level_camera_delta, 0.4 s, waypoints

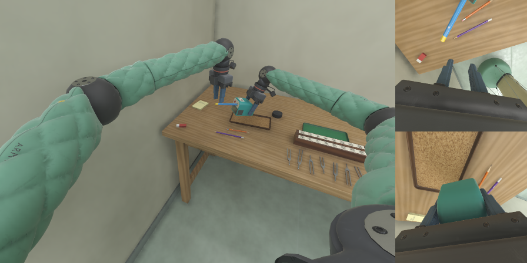R 279 507 843, -36 93 -7, 21 0 -98, 74. L 98 377 728, 0 100 0, 53 0 -85, 33. Camera 609, 0 62 78, 100 0 0

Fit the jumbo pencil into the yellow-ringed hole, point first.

R562519520500555497490 L500500500
